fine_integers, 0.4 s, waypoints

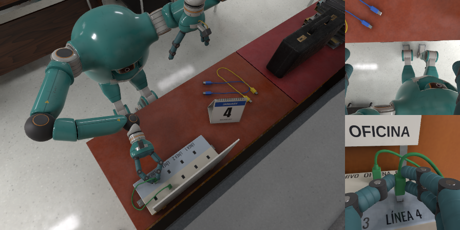R 692 -159 82, 98 -14 -11, -13 -99 9, 6, tips 0 -16 144, 12 6 145, -12 8 147. L 405 171 304, 0 0 -100, 0 -100 0, 126, tips 0 75 145, 12 -74 147, -12 -74 147. Base. Camera 839 -189 844, -38 27 -89, 54 84 2
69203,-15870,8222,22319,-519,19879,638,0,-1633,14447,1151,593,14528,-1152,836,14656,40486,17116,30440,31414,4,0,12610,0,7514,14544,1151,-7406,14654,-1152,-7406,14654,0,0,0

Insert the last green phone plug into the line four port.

69197,-15874,7480,22321,-513,19870,0,0,1175,12945,1152,-1414,13420,-1151,-1454,13356,40470,17112,30447,31412,4,1,12610,0,7514,14544,1152,-7406,14654,-1151,-7407,14654,-12,-4,1
